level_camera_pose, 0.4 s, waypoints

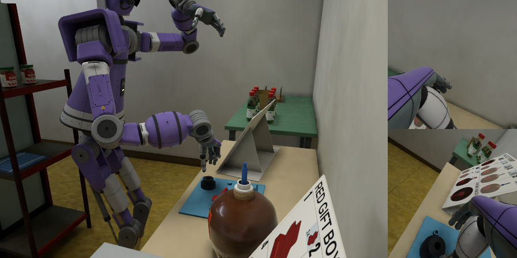R 50 467 1016, 0 100 -1, 48 1 88, 57, tips 15 11 124, 23 83 126, 6 83 125, -10 40 66. L 57 -36 1190, 7 63 -78, -98 -11 -18, 96, tips 15 12 123, 21 -106 124, 4 -106 125, -13 -107 122. Base. Camera 572, 0 30 95, 100 1 0
R512617504500600499548501588057t500500500i500500500m500500500r500500500 L514491547507563422402489482096t500500500i500500500m500500500r500500500 B500500500

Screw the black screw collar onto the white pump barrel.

R513626505500600500547501588057
